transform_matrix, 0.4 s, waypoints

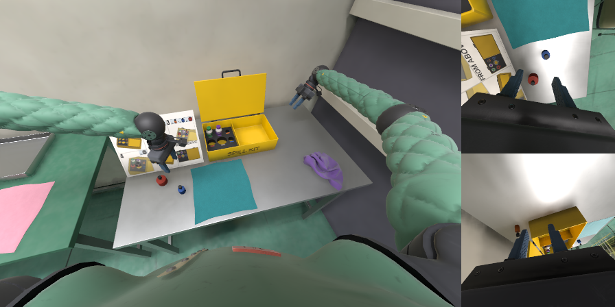R 937 -477 169, -16 52 -84, -99 -13 10, 40. L 522 210 215, 0 0 -100, -95 31 0, 59. Base. Head -5 52. Camera 140 -8 753, 61 -6 -79, -9 -100 0
right matrix: 0.055 -0.986 -0.156 0.937 -0.843 -0.130 0.522 -0.477 -0.535 0.102 -0.839 0.169; gripper: 0.040
left matrix: -0.312 -0.950 -0.001 0.522 -0.950 0.312 0.000 0.210 0.000 0.001 -1.000 0.215; gripper: 0.059
base: 0.000 0.000 0.000
head: -0.090 0.905

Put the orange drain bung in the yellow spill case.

right matrix: 0.056 -0.986 -0.155 0.936 -0.843 -0.130 0.522 -0.478 -0.535 0.102 -0.838 0.169
left matrix: -0.313 -0.950 0.000 0.522 -0.950 0.313 -0.002 0.209 0.002 -0.001 -1.000 0.141
